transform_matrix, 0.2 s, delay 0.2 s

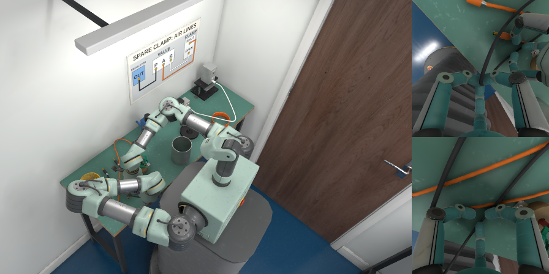R 427 26 810, 1 0 -100, -15 -99 0, 21, tips 0 -18 132, 15 9 132, -17 10 133. L 316 66 861, 23 -6 -97, 94 -24 24, 0, tips 0 8 131, 5 -3 130, -7 -6 133. Base. Camera -118 569 2188, 24 -58 -78, -83 -53 14
right matrix: 0.988 -0.152 0.009 0.427 -0.152 -0.988 0.000 0.026 0.009 -0.002 -1.000 0.810; gripper: 0.021; thumb: 0.000 -0.018 0.132; index: 0.015 0.009 0.132; middle: -0.017 0.010 0.133
left matrix: 0.243 0.942 0.229 0.316 0.970 -0.235 -0.063 0.066 -0.005 0.238 -0.971 0.861; gripper: 0.000; thumb: 0.000 0.008 0.131; index: 0.005 -0.003 0.130; middle: -0.007 -0.006 0.133
base: 0.000 0.000 0.000

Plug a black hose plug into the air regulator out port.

right matrix: 0.985 -0.171 -0.027 0.435 -0.171 -0.985 0.009 0.024 -0.028 -0.004 -1.000 0.850; gripper: 0.027; thumb: 0.000 -0.021 0.132; index: 0.018 0.011 0.133; middle: -0.019 0.011 0.132
left matrix: 0.269 0.939 0.214 0.319 0.963 -0.262 -0.057 0.078 0.003 0.222 -0.975 0.860; thumb: 0.000 0.000 0.127; index: -0.003 0.003 0.123; middle: 0.004 0.002 0.124
